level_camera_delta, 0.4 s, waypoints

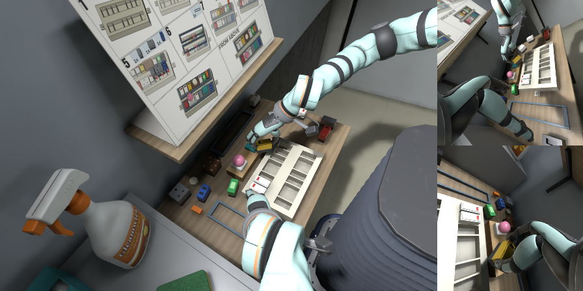R 57 571 432, -3 100 10, -99 -1 -12, 39, tips 12 13 104, 17 64 105, 3 65 105. L 21 498 174, 0 100 0, 19 0 -98, 81, tips 13 10 103, 18 -89 104, 3 -90 105. Base. Camera 671, -11 79 61, 99 14 0

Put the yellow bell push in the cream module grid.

R500500449491554495485t501521496i500486497m500492498 L500500500
